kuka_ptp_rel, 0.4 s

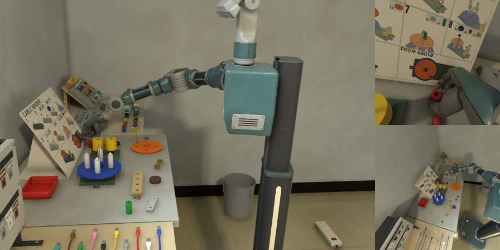R joints 74 45 -95 59 89 -30 27, 717 -281 846, 4 30 -95, 99 -12 0, 17, tips 15 25 124, 16 69 125, 6 43 74, -10 40 66, -22 39 59. Torso joints 709. Base. Camera 134 1171 1456, 8 -94 -32, -99 -10 3

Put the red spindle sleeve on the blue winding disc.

GRIP(7.5)
SET_thumb({thumb_x 0.1, thumb_y 4.5, thumb_z 0.1})
SET_index({index_x 0.2, index_y -5.5, index_z 0.1})
